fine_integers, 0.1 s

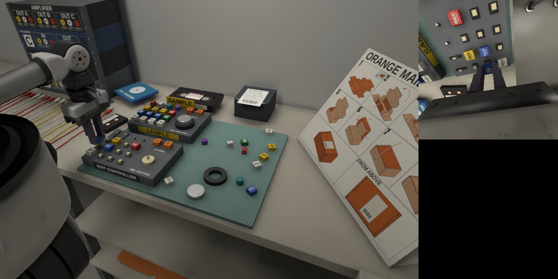R 588 385 57, 0 0 -100, -99 -12 0, 19. Base. Camera 227 -218 470, 69 45 -57, 52 -85 -4
58846,38536,5725,-23450,20842,5,1886,0,0,0

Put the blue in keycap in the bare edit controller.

58846,38537,4725,-23451,20845,2,0,6,1,0
